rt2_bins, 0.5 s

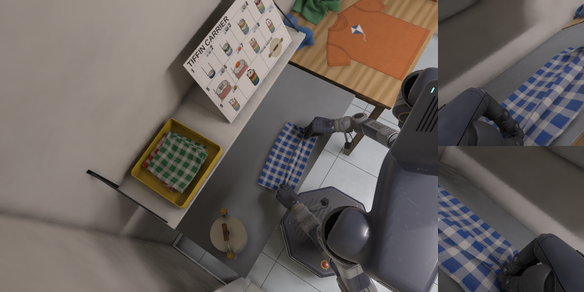R 330 -227 24, 36 24 -90, 84 34 42, 0, tips 15 46 125, 24 50 126, 5 53 126, -10 43 56, -22 41 51. L 295 53 22, 36 -26 -90, -87 27 -42, 0, tips 17 -38 125, 23 -46 124, 8 -49 126, -10 -43 56, -22 -41 51. Base. Camera 206 372 1484, 29 -21 -93, -82 -56 -13

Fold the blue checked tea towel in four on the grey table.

0 132 130 130 128 128 128 240 127 102 134 130 142 131 129 142 132 128 126 134 128 126 134 128 128 128 128 128 128 255 128 128 128 128 128 128 128 128 128 128 128 128 128 128 128 128 128 128
